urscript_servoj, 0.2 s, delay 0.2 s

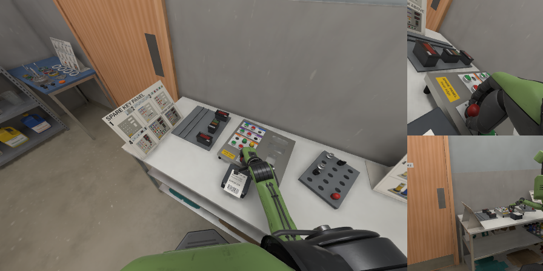R joints -9 18 121 -63 23, 468 -251 80, 24 -5 -97, 95 -20 24, 20, tips 15 28 125, 24 63 126, 6 63 126, -11 43 56. Torso joints 812. Base. Camera 127 -8 703, 64 -7 -76, -10 -99 0
servoj([-0.1617, 0.3086, 2.1173, -1.0991, 0.4029])
rq_move(202)
set_thumb([0.015, 0.028, 0.125])
set_index([0.024, 0.063, 0.126])
set_middle([0.006, 0.063, 0.126])
set_ring([-0.011, 0.043, 0.056])
set_torso([0.812])
set_base([0.000, 0.000, 0.0000])

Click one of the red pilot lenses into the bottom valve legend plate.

servoj([-0.1612, 0.3083, 2.1194, -1.1015, 0.4027])
rq_move(178)
set_thumb([0.015, 0.024, 0.125])
set_index([0.024, 0.068, 0.126])
set_middle([0.006, 0.068, 0.126])
set_base([0.000, 0.000, -0.0001])
